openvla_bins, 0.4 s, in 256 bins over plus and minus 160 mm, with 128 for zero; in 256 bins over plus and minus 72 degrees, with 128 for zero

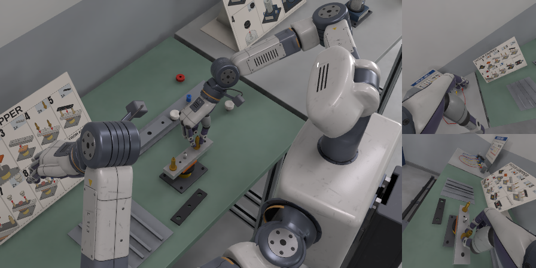R -14 23 1717, 2 77 64, -87 33 -38, 2, tips 15 33 124, 16 56 126, 7 44 67, -10 42 60, -21 40 54. L -230 88 1068, -6 64 76, 87 41 -27, 96, tips 15 12 123, 21 -106 124, 4 -106 125, -13 -107 122, -28 -104 102. Base. Camera 1435, 6 -64 -76

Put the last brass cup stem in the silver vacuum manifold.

128 131 132 128 128 128 1 128 125 129 127 131 129 128 128 128 128 128 128 128 128 129 128 128 128 128 128 128 255 128 128 128 128 128 128 128 128 128 128 128 128 128 128 128 128 128 128
